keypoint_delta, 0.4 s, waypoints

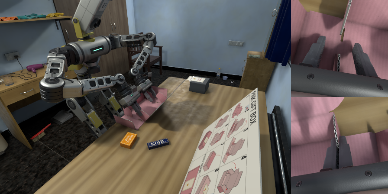R -54 473 660, 51 82 -27, -50 3 -86, 2. L 22 502 865, 57 74 -36, -53 -1 -85, 50. Base. Camera 528, -3 49 87, 100 6 0

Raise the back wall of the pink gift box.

R490508507512488489517488497 L500507500503498501503497501 B500500500
